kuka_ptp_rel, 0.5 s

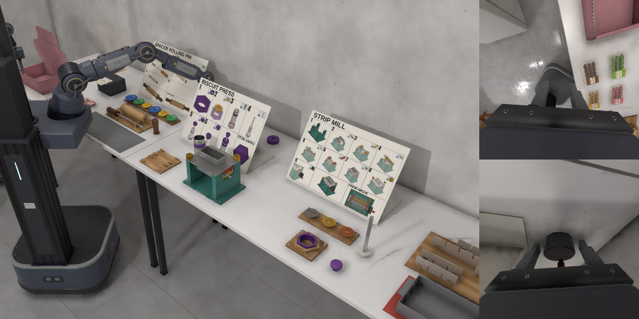R joints 60 62 -27 42 -10 41 -120, 220 -859 20, -23 -43 -87, 89 -46 -1, 78. L joints 27 22 40 118 -40 57 -115, 382 199 197, 0 0 -100, 47 -88 0, 40. Torso joints 561. Base. Camera -1767 -940 1148, 82 1 -57, 1 -100 0

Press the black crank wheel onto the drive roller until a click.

R: PTP_REL {A1 -0.06, A2 0.12, A3 -0.21, A4 0.03, A5 -0.10, A6 -0.26, A7 0.29}
R: GRIP(38.1)
